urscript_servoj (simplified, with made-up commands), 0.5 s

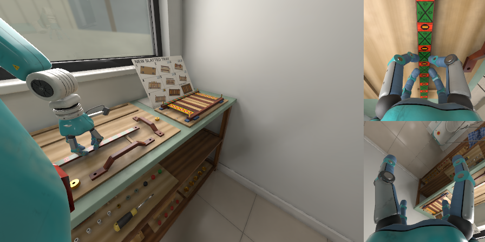R joints 93 30 -51 85 94 -113 -14, 444 -61 394, 0 0 -100, 0 100 0, 126, tips 0 -73 123, 72 0 123, 0 72 123, -72 0 123. L joints -9 106 -50 128 -120 35 0, 158 499 35, 0 0 -100, 71 -70 0, 29, tips 0 20 121, 22 0 122, 0 -23 122, -21 0 123. Torso joints 535. Base. Head 42 32. Camera 143 60 331, 63 57 -53, 67 -74 0
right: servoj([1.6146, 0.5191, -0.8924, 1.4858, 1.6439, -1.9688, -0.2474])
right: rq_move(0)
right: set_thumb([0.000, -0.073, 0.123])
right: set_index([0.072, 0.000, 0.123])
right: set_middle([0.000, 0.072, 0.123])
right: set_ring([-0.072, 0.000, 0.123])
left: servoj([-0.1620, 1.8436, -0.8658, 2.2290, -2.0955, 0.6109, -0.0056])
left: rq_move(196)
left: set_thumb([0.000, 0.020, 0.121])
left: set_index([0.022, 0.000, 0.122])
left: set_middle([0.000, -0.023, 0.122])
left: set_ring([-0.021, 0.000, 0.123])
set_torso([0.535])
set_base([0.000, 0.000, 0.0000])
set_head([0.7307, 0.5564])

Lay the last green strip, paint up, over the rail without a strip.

right: servoj([1.6154, 0.5179, -0.8929, 1.4842, 1.6435, -1.9689, -0.2478])
left: servoj([0.0018, 1.8568, -0.7180, 2.2636, -1.8184, 0.8395, -0.1010])
left: rq_move(226)
left: set_thumb([0.000, 0.003, 0.112])
left: set_index([-0.006, 0.000, 0.105])
left: set_middle([0.000, 0.007, 0.105])
left: set_ring([0.008, 0.000, 0.104])
